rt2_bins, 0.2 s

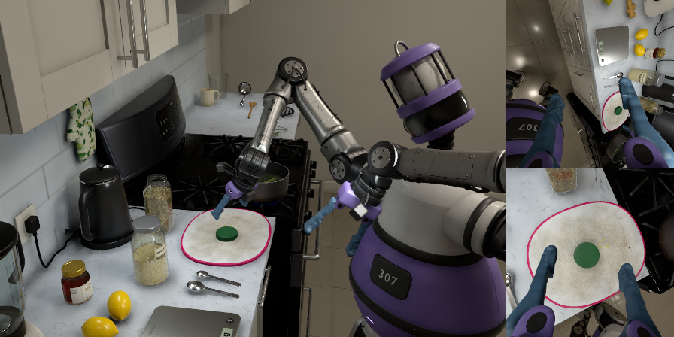R 311 -492 120, 7 -49 -87, -99 -14 0, 100. L 370 -15 280, 37 -32 -87, 67 -55 49, 90. Camera 1011 585 828, -54 -74 -41, -81 59 0

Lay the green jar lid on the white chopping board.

0 128 131 148 128 128 128 1 128 128 128 128 128 128 25
